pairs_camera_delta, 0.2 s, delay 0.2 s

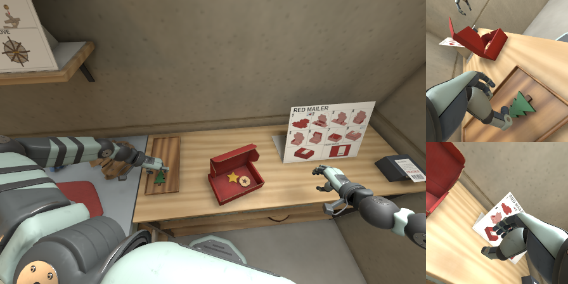R 380 139 564, 1 37 93, 2 -93 37, 40, tips 13 13 105, 18 66 106, 3 66 105, -10 66 102. L -252 145 728, 1 60 80, -100 8 -5, 32, tips 13 -9 91, 13 -70 91, 5 -36 62, -8 -34 55. Base. Head 14 53. Camera 1525, 0 -60 -80

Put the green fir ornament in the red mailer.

R: position x=+0 y=+0 z=+0 rotation rx=+0.1 ry=+0.0 rz=+0.0 grip=+1 thumb thumb_x=+1 thumb_y=+0 thumb_z=+0 index index_x=+0 index_y=+0 index_z=+0 middle middle_x=+0 middle_y=+0 middle_z=+0 ring ring_x=+0 ring_y=+0 ring_z=+0 | L: position x=-11 y=-3 z=+5 rotation rx=-0.1 ry=+1.5 rz=+1.8 grip=+1 thumb thumb_x=+0 thumb_y=+1 thumb_z=+0 index index_x=+0 index_y=-1 index_z=+0 middle middle_x=+0 middle_y=+0 middle_z=+0 ring ring_x=+0 ring_y=+0 ring_z=+0 | base forward=+0 left=+0 turn_left=+0.0 | head pan=+0.0 tilt=+0.1
